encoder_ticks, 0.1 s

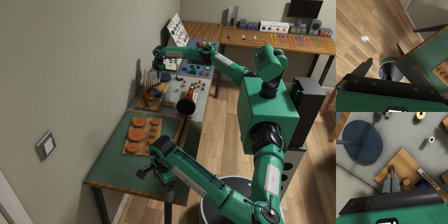R joints 96 56 -111 43 -76 82 121, 664 -678 94, 0 1 -100, -70 71 1, 3. L joints 120 74 -101 106 103 -105 66, 498 456 285, 0 0 -100, 55 -84 0, 110. Torso joints 574. Base. Camera 424 1045 1116, 8 -78 -62, -99 -10 1
3139,2682,789,2537,1186,2979,3425,3,3415,2892,895,3249,3217,857,2794,110,574,0,0,2048

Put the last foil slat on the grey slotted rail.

3137,2681,790,2536,1187,2977,3418,0,3415,2890,895,3248,3217,856,2794,110,574,0,0,2048
